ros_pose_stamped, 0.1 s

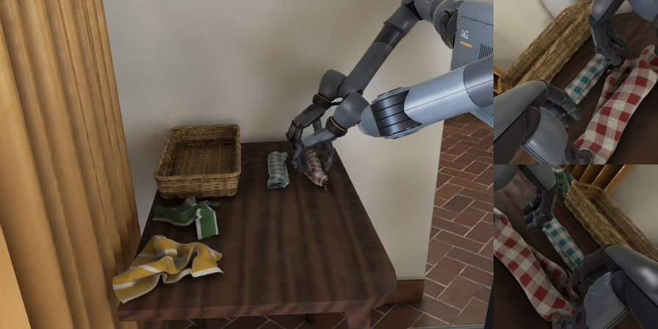R 434 -432 50, 0 0 -100, 94 35 0, 47, tips 16 15 124, 26 78 125, 6 78 125, -15 79 121. L 431 -279 46, 1 0 -100, -94 34 -1, 43, tips 17 -17 123, 26 -76 124, 6 -77 124, -15 -77 121. Base. Camera 647 1064 648, -1 -92 -40, -100 3 -4
right_pose: {position: {x: 0.4339, y: -0.4323, z: 0.0503}, orientation: {x: 0.572, y: 0.820, z: -0.001, w: 0.002}}
right_gripper: {position: 0.0467}
right_thumb: {thumb_x: 0.0165, thumb_y: 0.0149, thumb_z: 0.1236}
right_index: {index_x: 0.0264, index_y: 0.0782, index_z: 0.1250}
right_middle: {middle_x: 0.0056, middle_y: 0.0781, middle_z: 0.1248}
right_ring: {ring_x: -0.0154, ring_y: 0.0785, ring_z: 0.1212}
left_pose: {position: {x: 0.4311, y: -0.2795, z: 0.0462}, orientation: {x: -0.576, y: 0.818, z: -0.002, w: 0.003}}
left_gripper: {position: 0.0434}
left_thumb: {thumb_x: 0.0167, thumb_y: -0.0167, thumb_z: 0.1235}
left_index: {index_x: 0.0262, index_y: -0.0764, index_z: 0.1244}
left_middle: {middle_x: 0.0056, middle_y: -0.0768, middle_z: 0.1243}
left_ring: {ring_x: -0.0153, ring_y: -0.0768, ring_z: 0.1211}
base: {forward: 0.0000, left: 0.0000, turn_left: 0.000}

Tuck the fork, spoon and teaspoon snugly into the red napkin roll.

right_pose: {position: {x: 0.4319, y: -0.4379, z: 0.0628}, orientation: {x: 0.594, y: 0.804, z: 0.000, w: 0.004}}
right_gripper: {position: 0.0468}
right_thumb: {thumb_x: 0.0166, thumb_y: 0.0149, thumb_z: 0.1236}
right_index: {index_x: 0.0264, index_y: 0.0784, index_z: 0.1246}
right_middle: {middle_x: 0.0056, middle_y: 0.0779, middle_z: 0.1246}
right_ring: {ring_x: -0.0159, ring_y: 0.0787, ring_z: 0.1213}
left_pose: {position: {x: 0.4312, y: -0.2770, z: 0.0639}, orientation: {x: -0.576, y: 0.818, z: -0.001, w: 0.003}}
left_gripper: {position: 0.0432}
left_thumb: {thumb_x: 0.0167, thumb_y: -0.0171, thumb_z: 0.1232}
left_index: {index_x: 0.0263, index_y: -0.0768, index_z: 0.1242}
left_middle: {middle_x: 0.0056, middle_y: -0.0763, middle_z: 0.1247}
left_ring: {ring_x: -0.0152, ring_y: -0.0770, ring_z: 0.1211}
